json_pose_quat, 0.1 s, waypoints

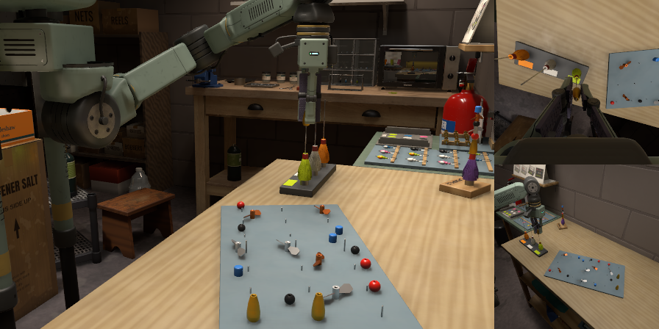R 671 62 164, 0 0 -100, 1 -100 0, 14. Base. Camera 597 -918 310, -5 97 -25, 100 5 0
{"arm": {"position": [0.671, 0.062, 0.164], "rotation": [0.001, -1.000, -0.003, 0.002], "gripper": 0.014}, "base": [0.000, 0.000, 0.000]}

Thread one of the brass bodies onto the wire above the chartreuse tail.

{"arm": {"position": [0.671, 0.062, 0.110], "rotation": [0.000, -1.000, 0.000, 0.000], "gripper": 0.000}}
